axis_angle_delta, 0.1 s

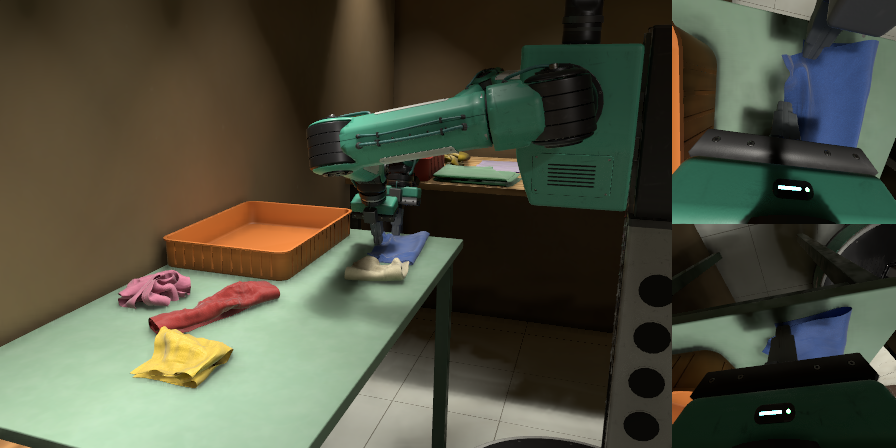R 491 -253 15, 0 26 -97, -100 0 0, 0. L 514 -165 16, 1 -34 -94, -100 1 -1, 0. Base. Camera 19 1396 489, 35 -90 -26, -93 -36 -1

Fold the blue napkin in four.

right position: 0.4 0.0 -0.1
left position: 0.0 0.0 -0.1
base: 0.0 0.0 0.0
